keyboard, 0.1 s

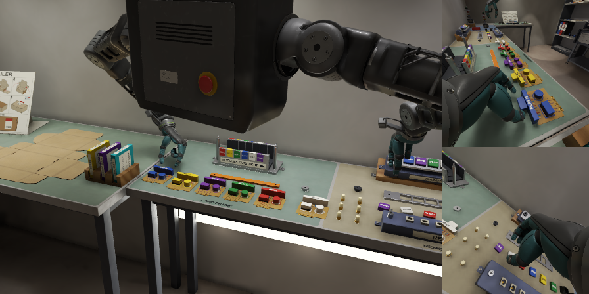R 495 477 1017, 0 100 0, 28 0 96, 36, tips 15 21 124, 24 72 125, 6 73 125, -10 40 66. L -190 615 1348, -23 84 -49, -90 0 43, 31, tips 15 -15 124, 15 -78 125, 6 -43 74, -10 -40 66. Base. Camera 650, 0 38 93, 100 0 0

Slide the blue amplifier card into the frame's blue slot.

L> a1 f4 s3 x5 thumb 0 -2 0 index 0 2 0
